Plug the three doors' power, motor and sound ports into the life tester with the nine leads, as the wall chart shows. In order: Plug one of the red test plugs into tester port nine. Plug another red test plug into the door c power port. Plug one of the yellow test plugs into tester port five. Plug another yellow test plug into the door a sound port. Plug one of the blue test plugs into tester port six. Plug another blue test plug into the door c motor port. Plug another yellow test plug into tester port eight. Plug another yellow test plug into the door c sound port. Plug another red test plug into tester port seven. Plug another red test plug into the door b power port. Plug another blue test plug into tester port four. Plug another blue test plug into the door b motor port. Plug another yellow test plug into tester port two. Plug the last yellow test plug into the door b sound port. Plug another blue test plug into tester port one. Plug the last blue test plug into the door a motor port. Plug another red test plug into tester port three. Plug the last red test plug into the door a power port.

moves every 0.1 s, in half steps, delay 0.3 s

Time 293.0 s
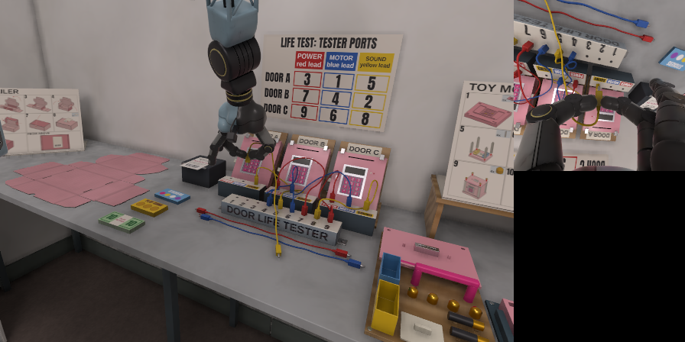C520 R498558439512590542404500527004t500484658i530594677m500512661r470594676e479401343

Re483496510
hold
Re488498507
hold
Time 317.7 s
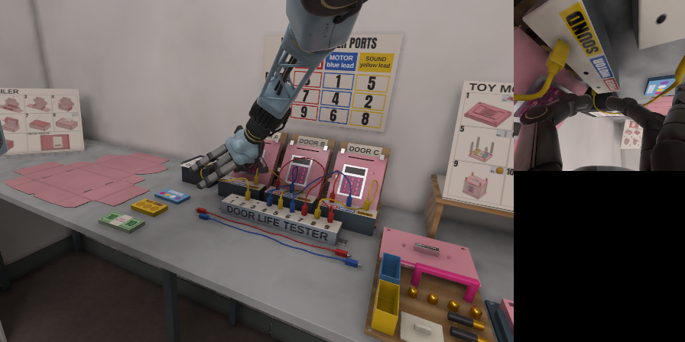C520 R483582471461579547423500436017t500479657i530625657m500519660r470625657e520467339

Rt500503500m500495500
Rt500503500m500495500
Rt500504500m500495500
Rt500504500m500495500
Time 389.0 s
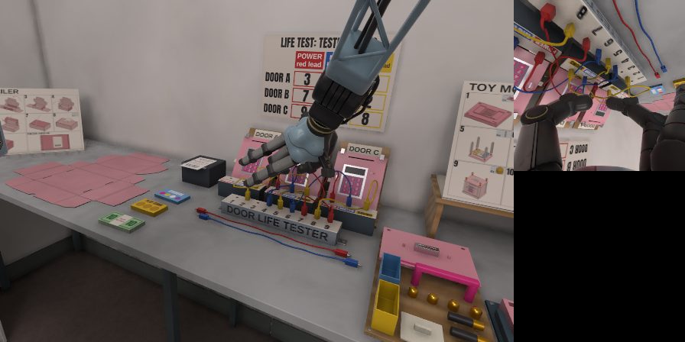C520 R526564426480579558405500467020t500477658i530625656m500521660r470625657e532444290

R464540509500478500500
R474532505500484500500
R485522504501492502500
R493510500501496502500
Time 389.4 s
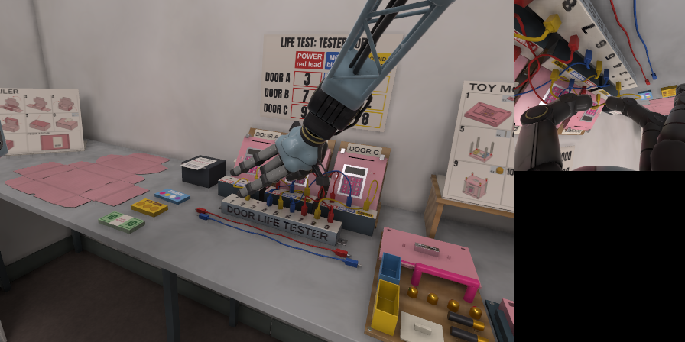C520 R519571428471579554412500453020t500477658i530625656m500521660r470625657e535456292

R497504500
hold
hold
R496514505
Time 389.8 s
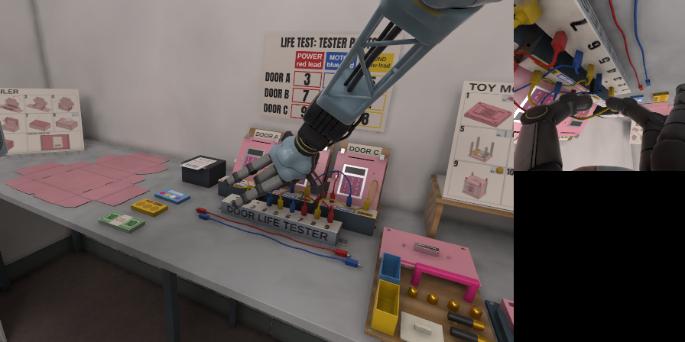C520 R516575428467578553415500447020t500477658i530625656m500521660r470625657e536460292

R493528510499500498500
R491534512
R491530512
R493532510
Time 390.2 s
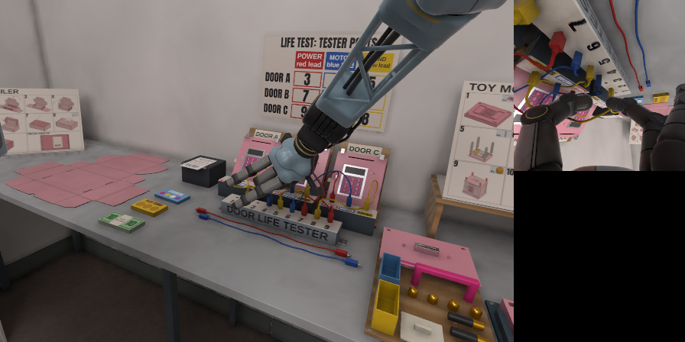C520 R515579429467579552415500447020t500477658i530625656m500521660r470625657e536462294

R493532510500498500500
R493522508
R497508502500500500500
hold
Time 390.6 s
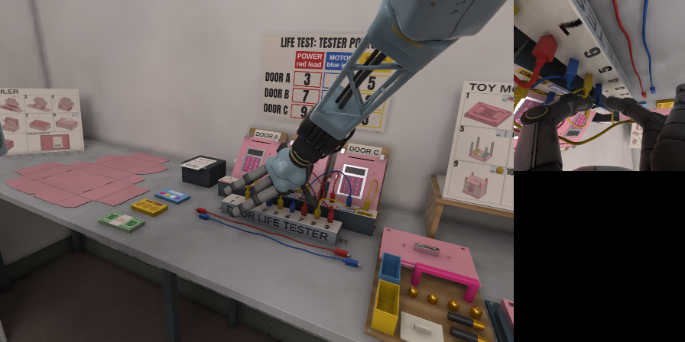C520 R513585432467579552415500447020t500478657i530625656m500521660r470625657e536466298

hold
Rt500501500m500498500
R500502500t500504500m500495500
Rm500495500
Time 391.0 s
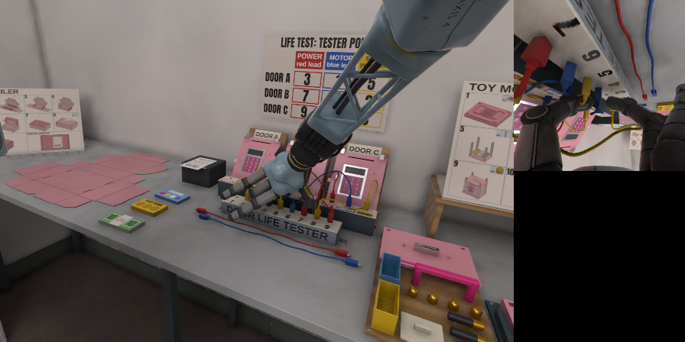C520 R513586432467579552415500447020t500478658i530625656m500521660r470625657e536467299

Rt500504500m500495500
Rt500504500m500495500
Rm500495500
Rt500499500m500499499
Rt500506497i500496504m500489494r500498502
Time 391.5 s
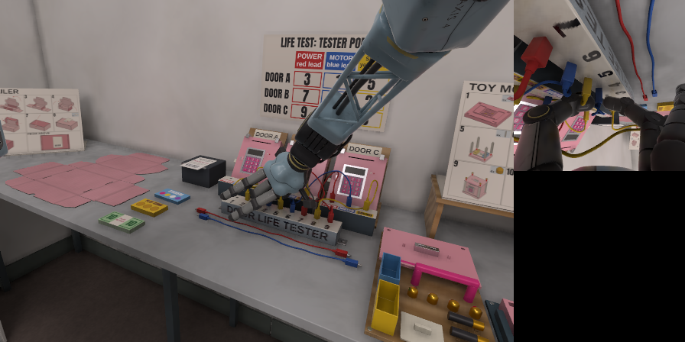C520 R513586432467579552415500447011t500481658i530625656m500515660r470625657e536467299

Rt500512493i500493506m500480488r500494505
Rt500516491i500493506m500475484r500491508
Ri500492506r500492507
Ri500492506r500492506
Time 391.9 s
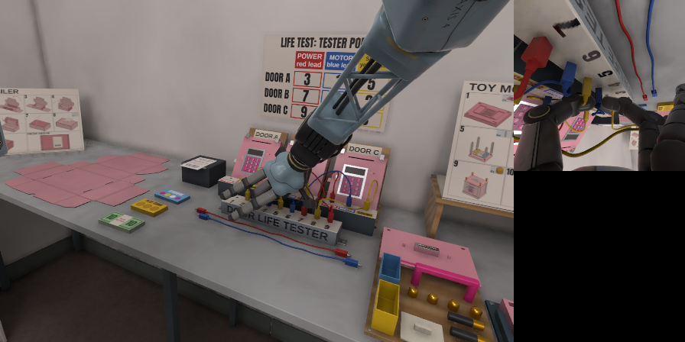C520 R513586432467579552415500447008t500482658i530624658m500513660r470624658e536467299

R500500500500498500500i500492506r500492506
R500504500500486500500t500515492i500492505
R501506502500474500500i500492505r500498501
R503508500500470500500i500492505
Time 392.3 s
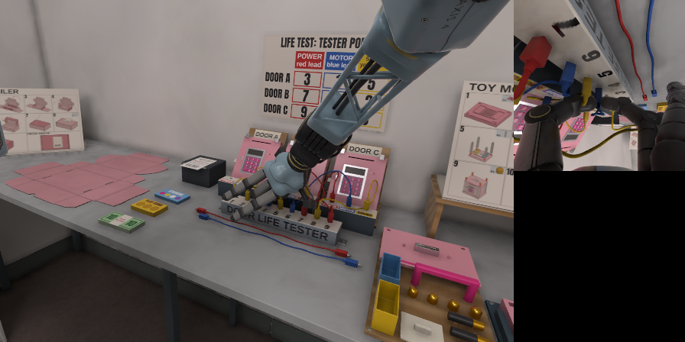C520 R513586432467579552415500447006t500483657i530614666m500512660r470612668e536467299

R500508500500472500500i500492505m500475484
R500508500500494500500i500493504r500497502
R497510500500518500500i500496502r500495503
R497512500500530500500
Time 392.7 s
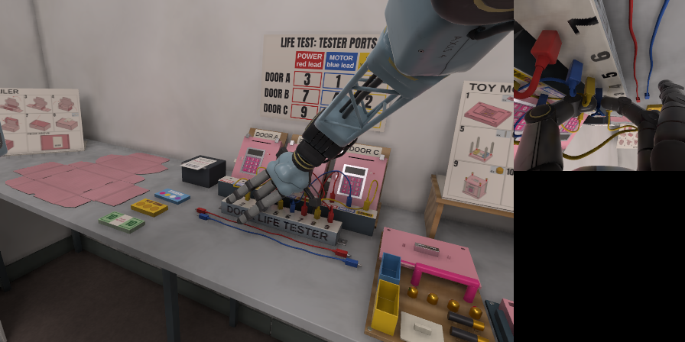C520 R513587432459579545426500433005t500484657i530604672m500512660r470608670e537477299

R496512501500530500500i500498500r500498501
R497512500500520500500r500498501
Ri500497501
R498508501
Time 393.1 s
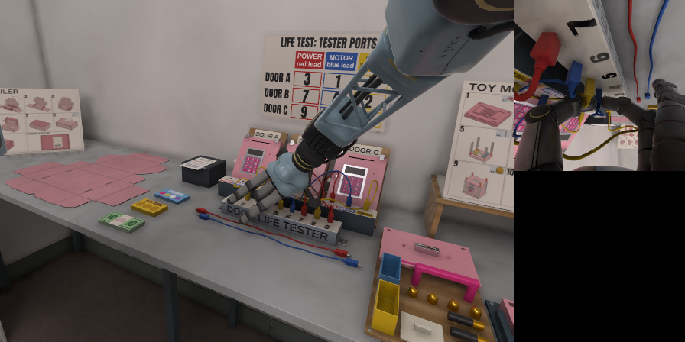C520 R513587432464579550419500442005t500484656i530598675m500513660r470603673e536470298

R498506501i500498501r500498501
hold
hold
R498502501
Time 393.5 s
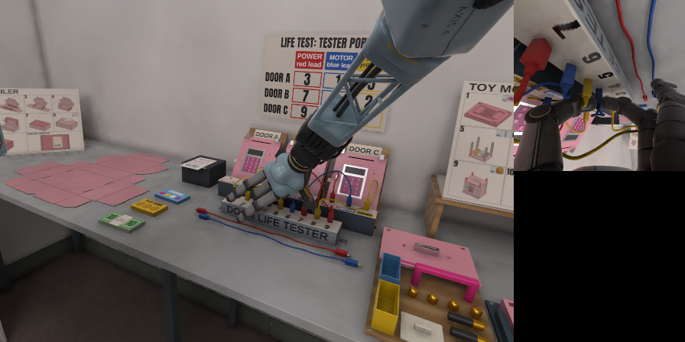C520 R513587432467579552415500447005t500484656i530595676m500512660r470601674e536468299

R498498501
R498498501
hold
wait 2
Rr500499500
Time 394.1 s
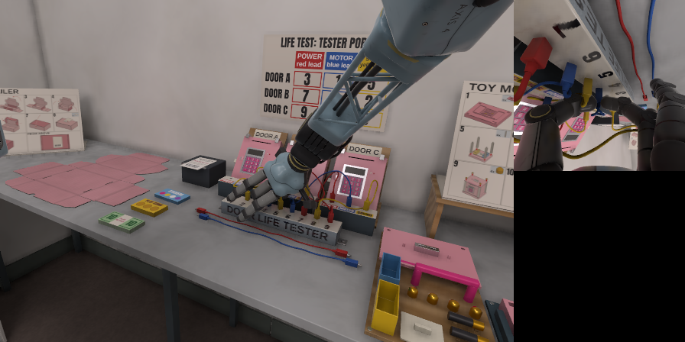C520 R513587432467579552415500447005t500484657i530595676m500512660r470601674e536468299

Rt500510495i500507496m500482489r500505497
R500500500t500501499i500520489m500497496r500515491
Rt500494501i500522487m500507500r500520486
Rt500493501i500516489m500509500r500517487
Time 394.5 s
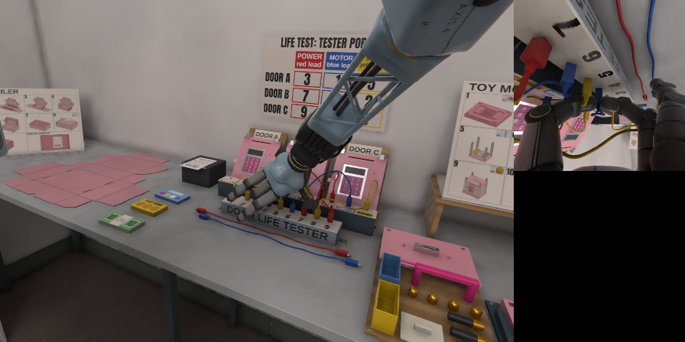C520 R513586432467579552415500447005t500484657i530596675m500512660r470601674e536468299

Rt500494501i500513490m500508500
Rt500495501m500504500r500508493
Rm500501500
Rr500503497
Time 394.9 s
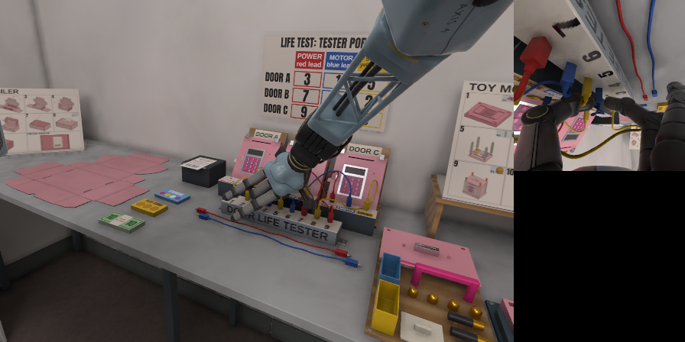C520 R513586432467579552415500447019t500478657i530620661m500520660r470618663e536468299

R500502500r500505496
hold
Rm500499500
Rt500500501
R500498497t500501500
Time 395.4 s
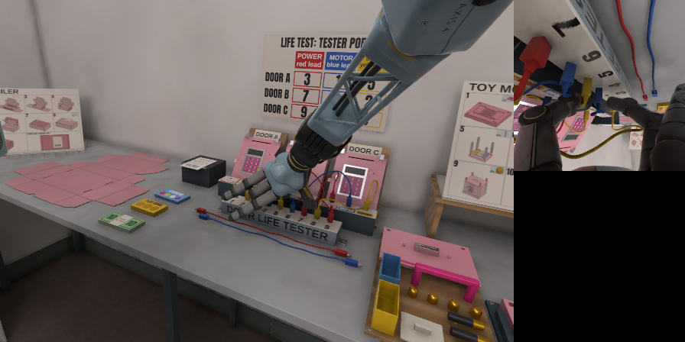C520 R513587432467579552415500447023t500475658i530625657m500521660r470621661e536468299

R502494496
R505480494t500502500
R508464491
R516444491
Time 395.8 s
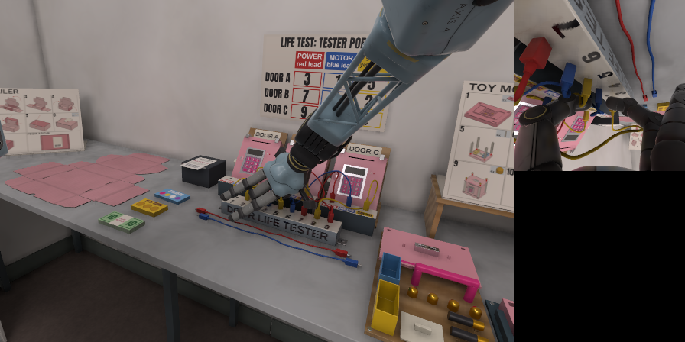C520 R513586432467579552415500447022t500476658i530625657m500521660r470623658e536467298

R520430493
R522426499
R521430504
R518446507
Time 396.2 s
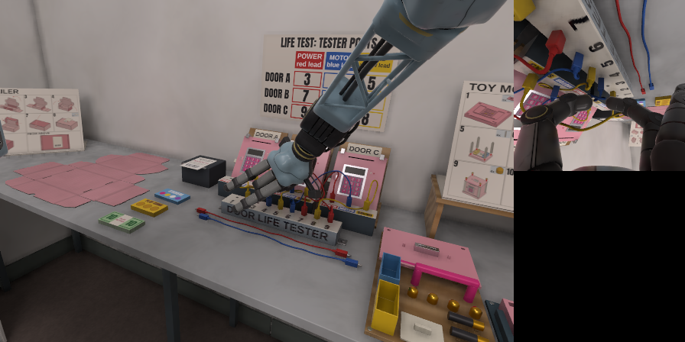C520 R516575430468579552415500447020t500477658i530625657m500520660r470623658e536461294

R510466503
R504484502
R501494502500500500500
hold
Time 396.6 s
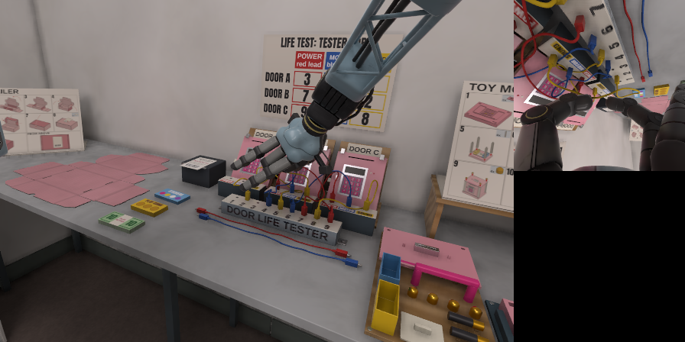C520 R520564431468579552415500447020t500477658i530625657m500520660r470623658e535455292

hold
hold
R496502498500506500500
R490504497498512501500
R482504496496522501500
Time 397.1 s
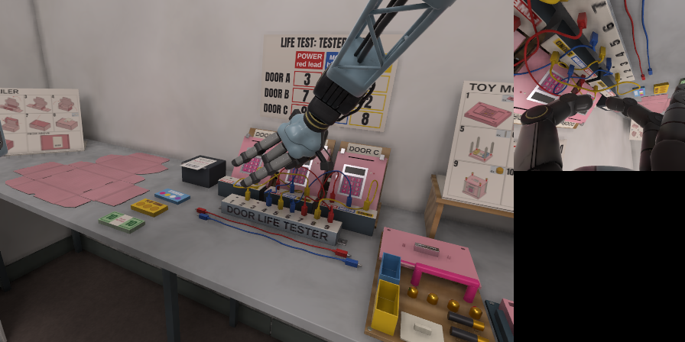C520 R520563431468579552415500447020t500477658i530625657m500520660r470623658e535455292

R479506496496530501500
R472508496496536501500
R472510496496538501500
R472508496496538501500
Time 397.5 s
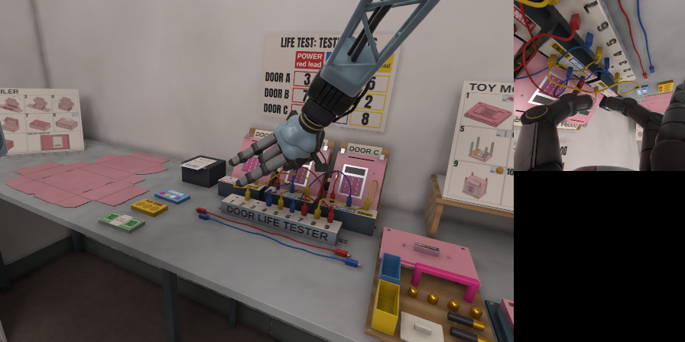C520 R518564431473580554409499458020t500477658i530625657m500520660r470623658e531445295

R474508495497538502500
R474508495497536502500
R475508497496536501500
R475508497496536501500e409438592
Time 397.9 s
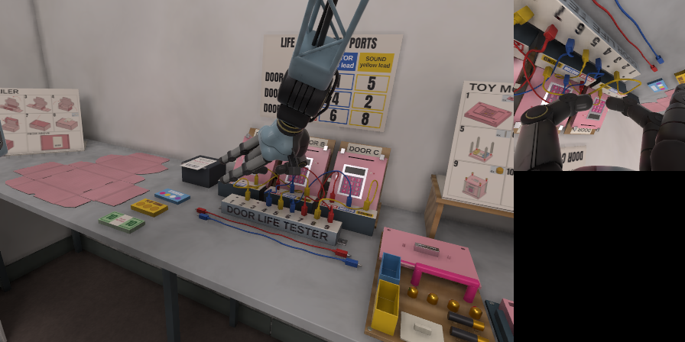C520 R512566430488581558401496484020t500477658i530625657m500520660r470623658e518424311

R475510497494538502500
R475516494495540504500
R469516499497540502500
R470516497497538502500
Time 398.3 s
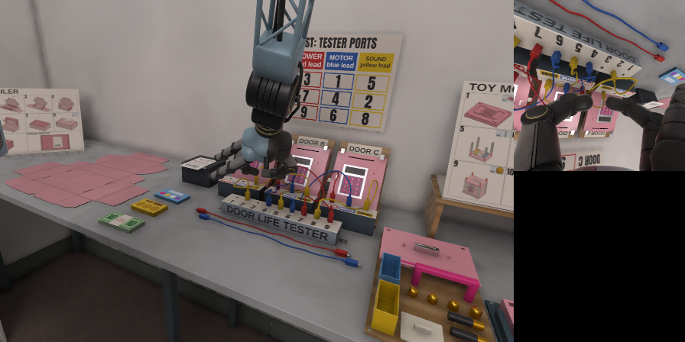C520 R508567430499582558400494507020t500477658i530625657m500520660r470623658e505414325

R472516496495538504500
R472516496495538504500
R470518497497538502500e418496567
R470520497497538502500e422502562
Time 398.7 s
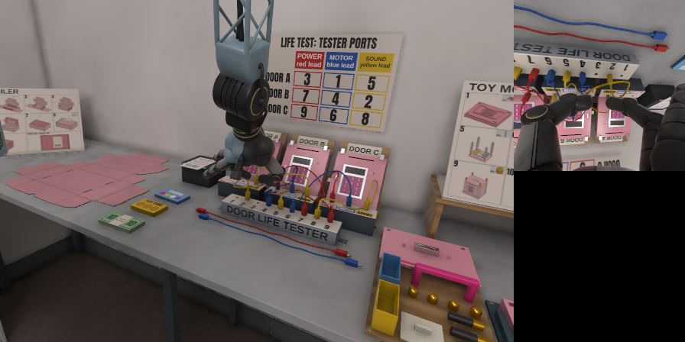C520 R502571429515583553408491539020t500477658i530625657m500520660r470623658e484407345

R470520497498538504500e420504560
R469520499498538504500e418506557
R468520497498538504500
R469522496498538504500
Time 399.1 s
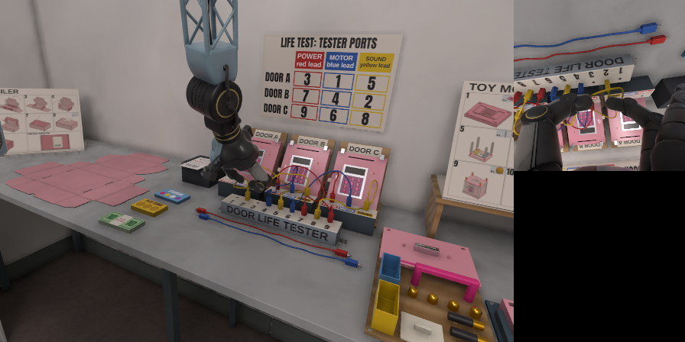C520 R497575428526585546423489563020t500477658i530625657m500520660r470623658e469407357

R470520497499540506500
R470520500499540506500
R470520500499538506500
R469520499500536503500e417520540
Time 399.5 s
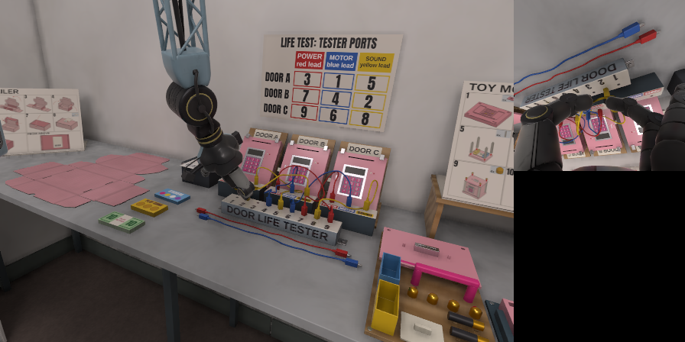C520 R491579427536586537445487582020t500477658i530625657m500520660r470623658e454409367

R470520497500538503500e415522537
R472520499501538504500e413524534
R472518499501536504500
R473518498502534503500e447522523
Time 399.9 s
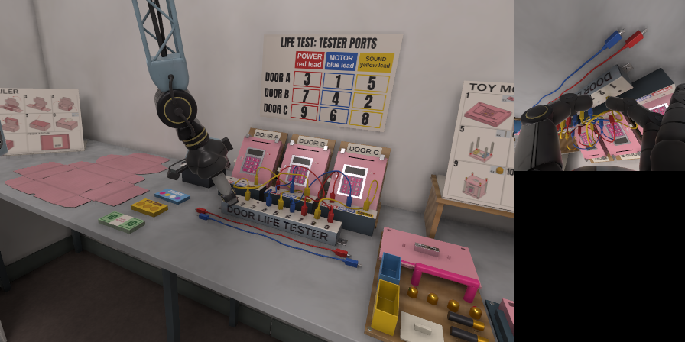C520 R486583427542587527471485595020t500477658i530625657m500520660r470623658e437412375

R476516498502534503500e496516511
R478518494502534503500e518514507
R475518497502536503500e516516508
R473516498502536503500e514518509
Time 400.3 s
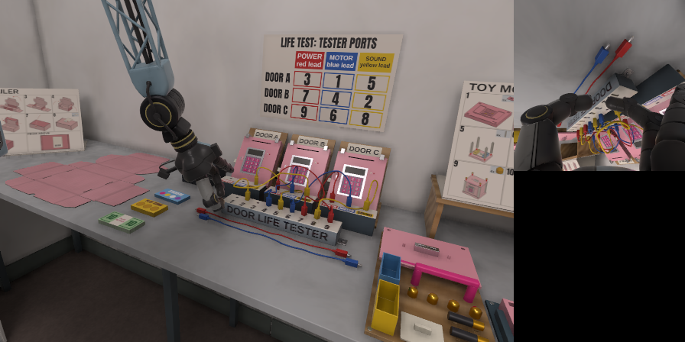C520 R480586426545587517498482598020t500477658i530625657m500520660r470623658e427417380

R476516498502536503500e514518509
R480514497501530502500
R486510498501520502500
R492506499501512502500
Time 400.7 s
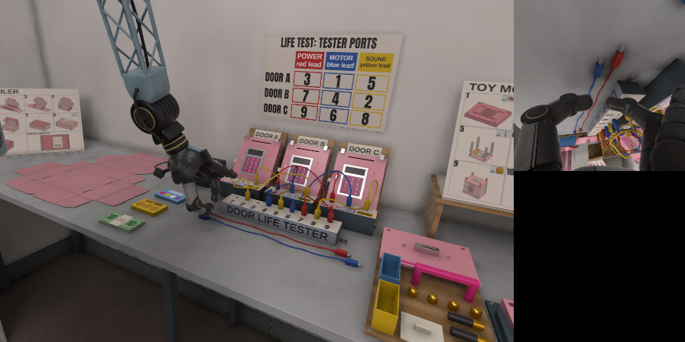C520 R475590426547588506525480595020t500477658i530625657m500520660r470623658e430420382

hold
R500500500500502500500
hold
hold
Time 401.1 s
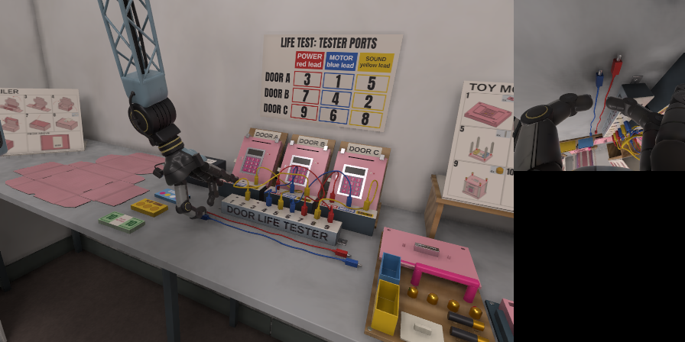C520 R472592425546589501538479590020t500477658i530625657m500520660r470623658e431422382

R500490500501498504500
R500476500500498507500
R503456500498498514500
R503444498499496521500
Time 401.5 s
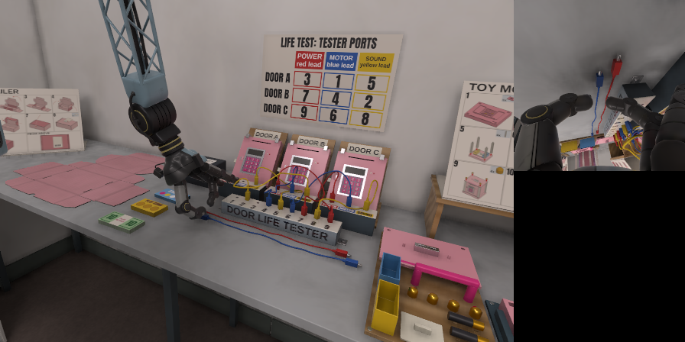C520 R472592425546589501538480590020t500477658i530625657m500520660r470623658e432421382

R506436498498496524500e589444435
R504436499500498523500
R503450500499498518500
R503470500498498514500
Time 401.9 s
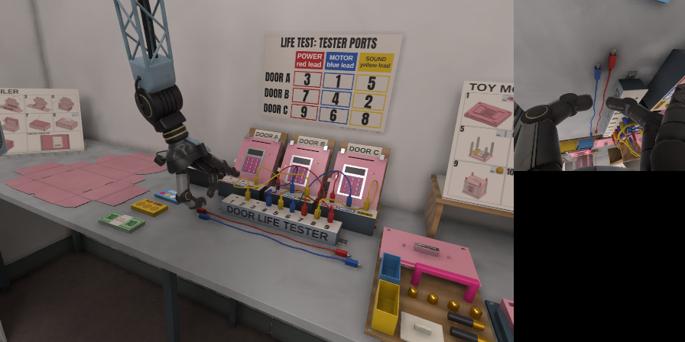C520 R472582425536593501538484591020t500477658i530625657m500520660r470623658e447411372

R502486499
hold
hold
hold
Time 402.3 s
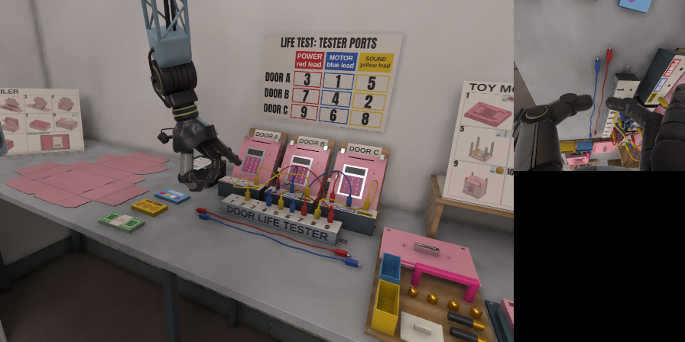C520 R473573425525597501538489592020t500477658i530625657m500520660r470623658e457406363

hold
R498510501500502497500
R497522500501502492500
R496542501502504486500
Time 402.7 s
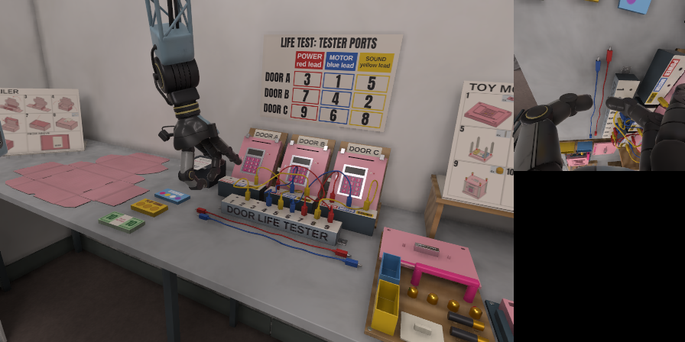C520 R473573425524597501539490592020t500477658i530625657m500520660r470623658e458406363

R496554501501506479500e416538561
R494562502500506477500e401550568
R494560502500506477500
R496546498501504482500
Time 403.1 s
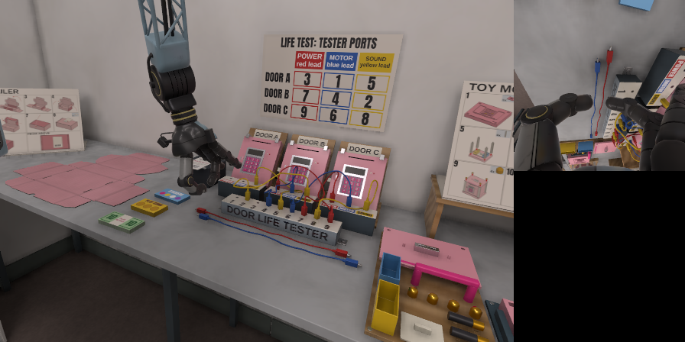C520 R472578425529596501540487591020t500477658i530625657m500520660r470623658e452409368

R499528498502502486500
R500512500
R500504500
R500500500
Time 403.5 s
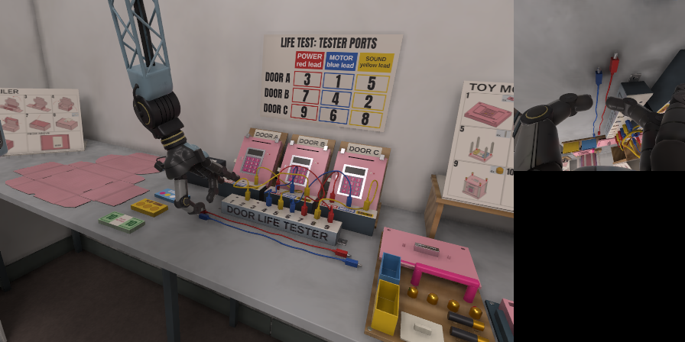C520 R472591425544590499541481589020t500477658i530625657m500520660r470623658e433421382

hold
hold
R500500500500502500500
hold
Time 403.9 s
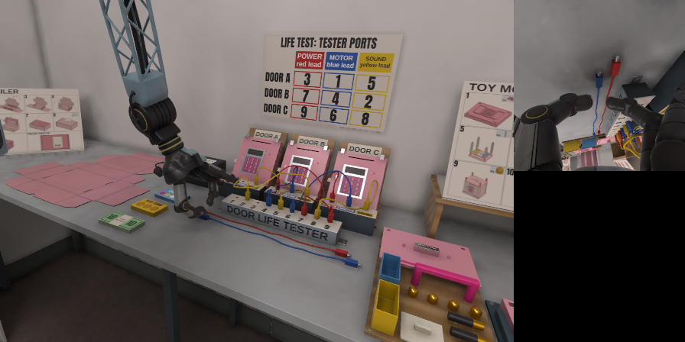C520 R472592425546589500541479589020t500477658i530625657m500520660r470623658e432422382

hold
R500488497500498503500
R502476499500498507500
R503456500500498513500
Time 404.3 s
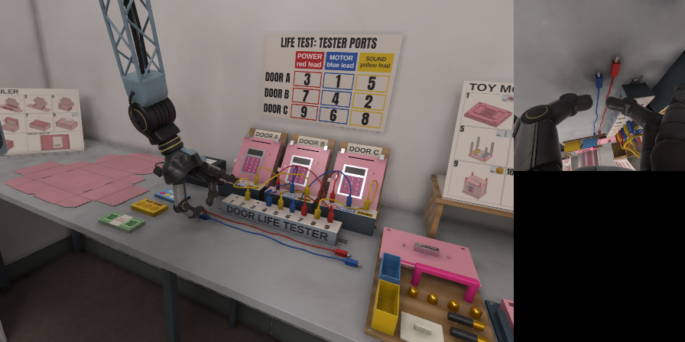C520 R472592426546589499541479589020t500477658i530625657m500520660r470623658e432422382

R503444498499498518500e570448450
R504436499500496523500e584444439
R503438498499496526500e592452435
R504452499499498521500e576468448
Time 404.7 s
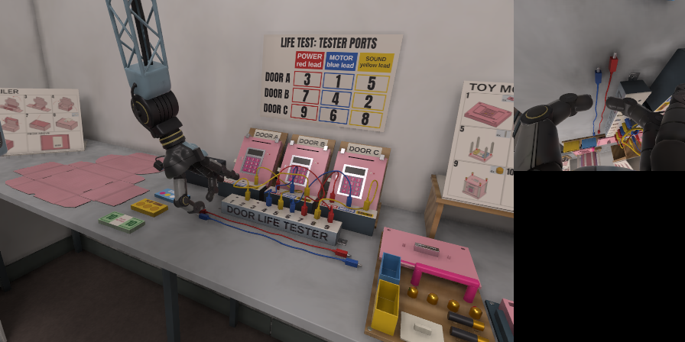C520 R472585426540592500541482589020t500477658i530625657m500520660r470623658e441414376

R503470500498500514500e552484466
R500486500e528494481
R500494500
hold
